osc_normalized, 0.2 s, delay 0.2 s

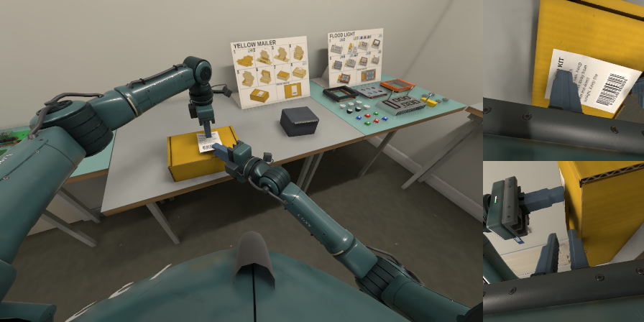R 508 99 897, 61 78 -9, -5 -7 -100, 16. L 603 146 887, 1 0 -100, -94 -33 0, 0. Base. Head 3 46. Camera 108 4 1261, 70 4 -71, 5 -100 0

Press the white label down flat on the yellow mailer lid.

[0.034, -0.249, 0.043, 0.000, 0.000, 0.000, 0.41, -0.075, -0.028, 0.057, 0.000, 0.000, 0.000, 0.99, 0.000, 0.000, 0.000, 0.000, 0.000]
